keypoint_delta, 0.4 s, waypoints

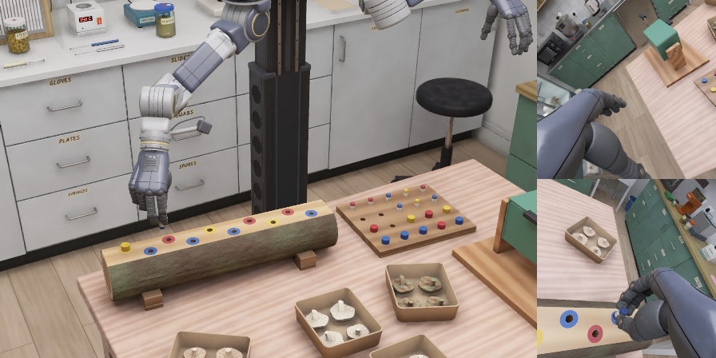R -228 869 1326, 1 100 0, -10 0 -100, 4, tips 15 38 124, 24 57 125, 6 56 125, -10 42 58, -22 41 53. L 581 679 1829, 0 100 0, -47 0 88, 96, tips 15 12 123, 21 -106 124, 4 -106 125, -13 -107 122, -28 -104 102. Base. Camera 1915, 0 51 86, 100 1 0

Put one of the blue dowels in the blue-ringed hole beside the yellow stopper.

R474502486497499494497499503t500506498i499496498m500498499r500499501l500500500 L500500500 B500500500
